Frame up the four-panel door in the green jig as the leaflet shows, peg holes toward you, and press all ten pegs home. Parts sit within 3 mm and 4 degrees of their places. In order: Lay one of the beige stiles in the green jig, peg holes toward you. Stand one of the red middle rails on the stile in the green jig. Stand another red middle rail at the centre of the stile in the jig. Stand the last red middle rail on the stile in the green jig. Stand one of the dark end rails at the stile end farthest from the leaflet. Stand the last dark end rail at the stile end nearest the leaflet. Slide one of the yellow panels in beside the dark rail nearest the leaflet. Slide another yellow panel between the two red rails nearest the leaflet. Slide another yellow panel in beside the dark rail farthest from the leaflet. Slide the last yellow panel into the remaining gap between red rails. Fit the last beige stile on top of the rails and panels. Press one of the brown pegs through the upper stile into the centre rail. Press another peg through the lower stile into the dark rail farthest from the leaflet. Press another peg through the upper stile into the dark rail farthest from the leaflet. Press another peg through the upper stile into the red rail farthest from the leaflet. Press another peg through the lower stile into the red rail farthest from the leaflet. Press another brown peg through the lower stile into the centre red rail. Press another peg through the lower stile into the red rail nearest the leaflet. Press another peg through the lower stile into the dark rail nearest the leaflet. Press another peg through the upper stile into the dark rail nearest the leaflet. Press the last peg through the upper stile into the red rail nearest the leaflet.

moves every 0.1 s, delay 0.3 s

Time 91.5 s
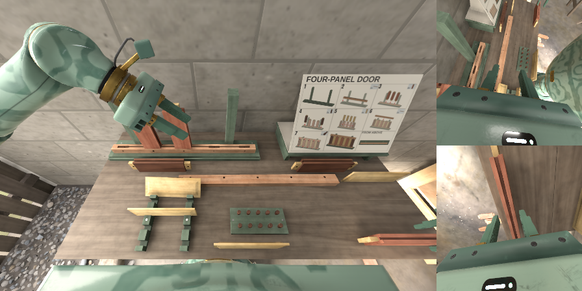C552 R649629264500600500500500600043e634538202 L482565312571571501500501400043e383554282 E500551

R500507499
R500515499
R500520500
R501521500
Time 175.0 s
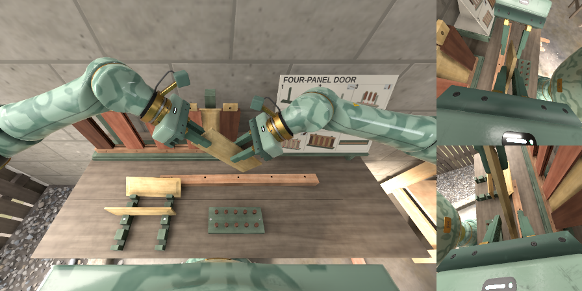C552 R509590311429571499499500600035e615555283 L494577312570571501501501400013e389555288 E500551

R543485495500500494500 L484480505500500510500
R549498493500500490500 L478471508500500514500
R551509492500500487500 L473466511500500517500
R552512491500500485500 L471464515500500518500
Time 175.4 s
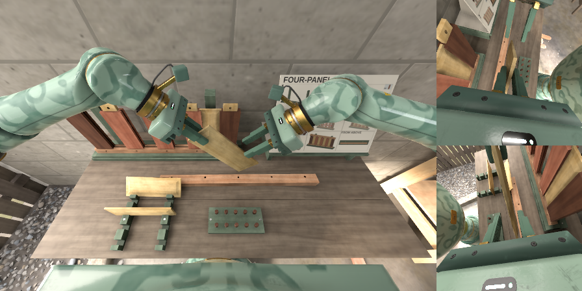C552 R523582311432574500500500600035e623549274 L490573313564577501501501400013e389550289 E500551

R553513491499500485500 L470464520501500519500
R553513491499500485500 L471464525501500519500
R553514491500500485500 L472464530501500518500
R552513491500499485500 L473465534500500517500
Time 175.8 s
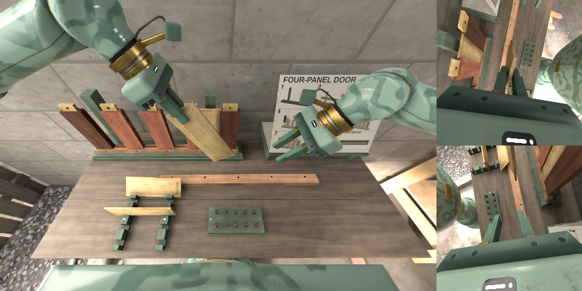C552 R542586308446584501500499600035e629546265 L480560319545589501501500400013e391536291 E500551

R546511491499499487500 L474468537500500516500
R536509493499500490500 L475469540501500515500
R522506496500500493500 L477473541502500514500
R510503498 L480478541501499513500
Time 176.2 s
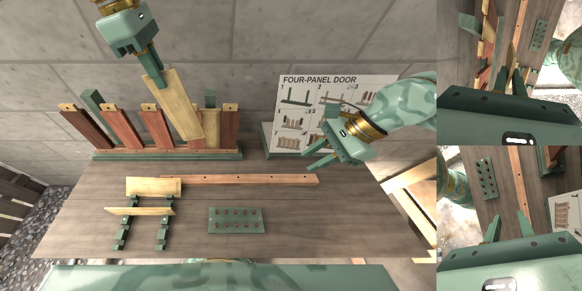C552 R564592304464593500500500600035e634543253 L468546332521598500500500400013e398517292 E500551

L486487537501499509500
L492497531501500505500
L496503521
hold
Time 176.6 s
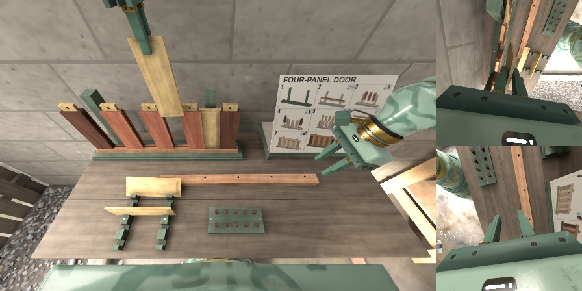C552 R572594303471596500500500600035e636542248 L458535350501600500501500400013e417501294 E500551

hold
R500499499
L500499500
hold
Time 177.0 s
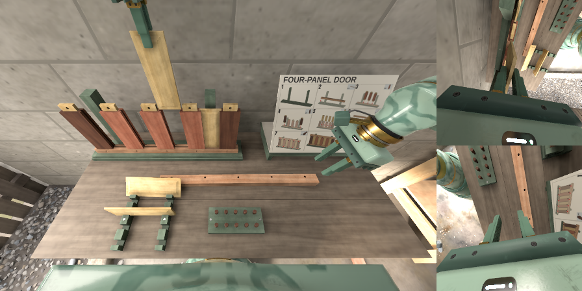C552 R572594303471596500500500600035e636542248 L457536355499600501501501400013e422502295 E500551

hold
L499501499
L499503500
L499504500
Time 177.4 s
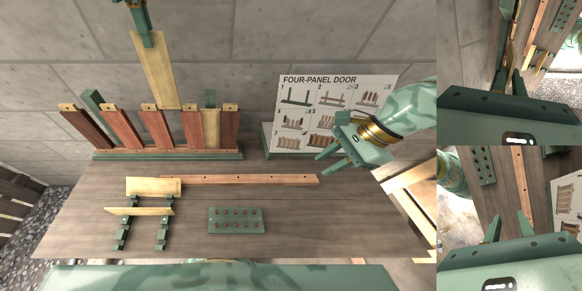C552 R572594303471596500500500600035e636542248 L457536356499600501501501400013e422502295 E500551

L500505500
L500505500
L500505500
L500504500
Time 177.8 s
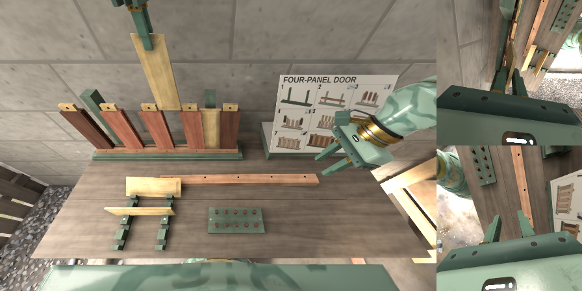C552 R572594303471596500500500600035e636542248 L457538356499600501501501400013e421503296 E500551

L500504499
L500503499
hold
hold
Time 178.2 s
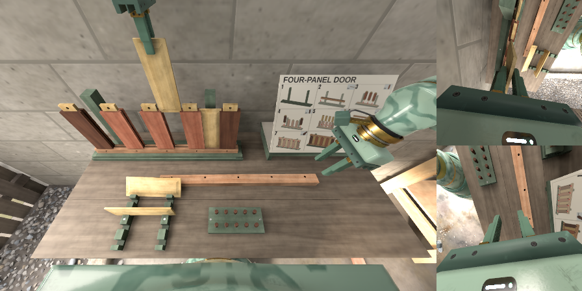C552 R572594303471596500500500600035e636542248 L457540356499600501501501400013e421504296 E500551

hold
L499509500
L499519500
L499529500
L500533499
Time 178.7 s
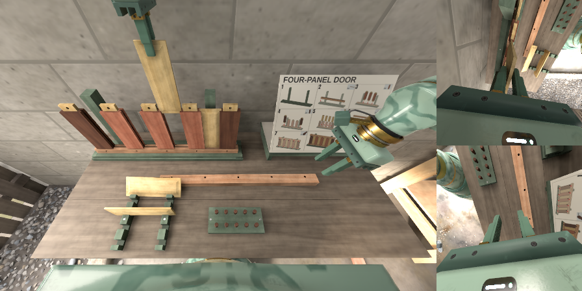C552 R572594303471596500500500600035e636542248 L457541356499600501501501400013e420504296 E500551

L500535499
L500536499
L500536500
L500536500
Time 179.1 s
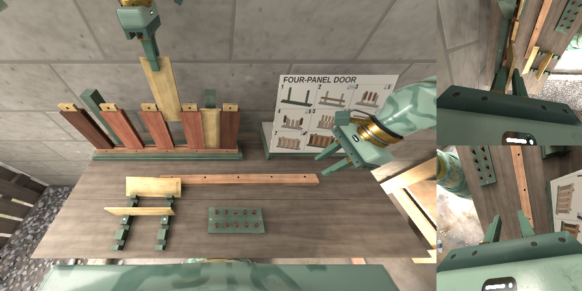C552 R572594303471596500500500600035e636542248 L457552356499600501500501400013e416511298 E500551

L500537499
L500536499
L499536499
L499535500e496525503
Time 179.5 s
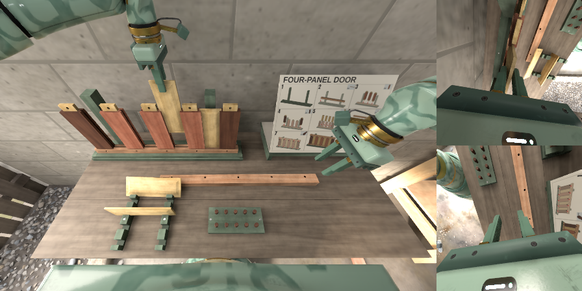C552 R572594303471596500500500600035e636542248 L457569356499600501501501400013e412520300 E500551

L500529500e497522502
L500522499e498515501
L500515499e500508501
L500510499
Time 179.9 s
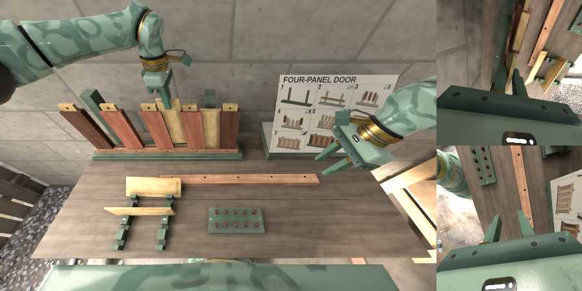C552 R572594303471596500500500600035e636542248 L457584356499600501500501400013e410529301 E500551

L500505499
hold
L500499500
hold
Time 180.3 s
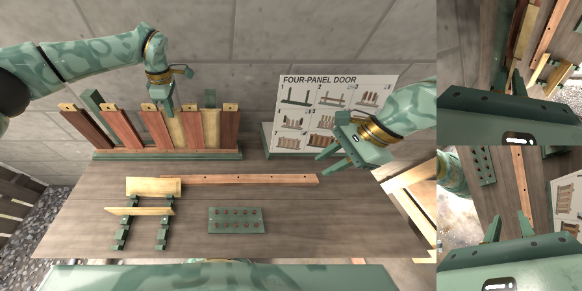C552 R572594303471596500500500600035e636542248 L457592356499600501500501400013e410534302 E500551

R498500499 L500499499500500500513
R489502497500500499500
R478504495500500498500 L500498500
R465507492500501496500e490503529 L500490500
R454509490500501495500e483504542 L500480500
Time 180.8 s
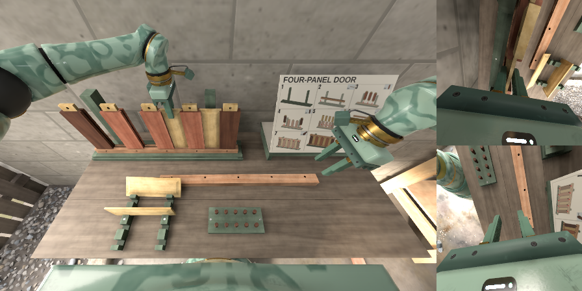C552 R571594303471596500500500600035e636542248 L457593356499600501500501400021e410534301 E500551

R449510489500500495500e479507548 L499469499
R449510488500500496497e472509550 L500463498500500499500
R449510488500500496500 L502463490500500495500
R449510488501500495500 L504467480500500491503
